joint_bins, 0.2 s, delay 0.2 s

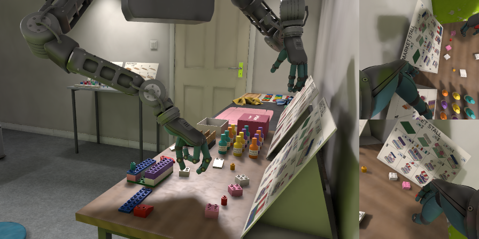R joints 32 39 -79 95 27 -33 26, 425 -70 86, -1 2 -100, 70 71 1, 35, tips 14 22 124, 24 71 125, 6 72 125, -10 40 66. L joints -18 53 2 139 47 -97 36, 302 305 308, -46 0 -89, -89 0 46, 96, tips 15 12 123, 21 -106 124, 4 -106 125, -13 -107 122. Torso joints 562. Base. Camera 1121 -364 390, -91 34 -22, 34 94 2

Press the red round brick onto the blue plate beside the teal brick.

135 106 126 97 138 135 118 92 128 128 128 128 128 128 128 128 128 128 128 128 128 128 128 128 128 128 128 255 128 128 128 128 128 128 128 128 128 128 128 128 128 128 128 128
